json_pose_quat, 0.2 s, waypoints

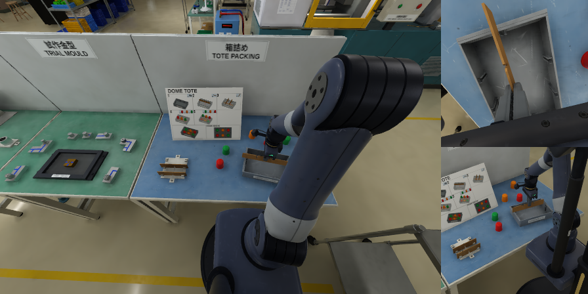R 406 -52 103, 0 0 -100, 98 -20 0, 2. Base. Camera 14 156 713, 59 2 -81, 3 -100 0
{"arm": {"position": [0.406, -0.052, 0.103], "rotation": [0.000, -0.775, -0.633, 0.003], "gripper": 0.002}, "base": [0.000, 0.000, 0.000]}

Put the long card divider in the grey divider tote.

{"arm": {"position": [0.405, -0.058, 0.102], "rotation": [-0.002, -0.776, -0.631, 0.004], "gripper": 0.000}}
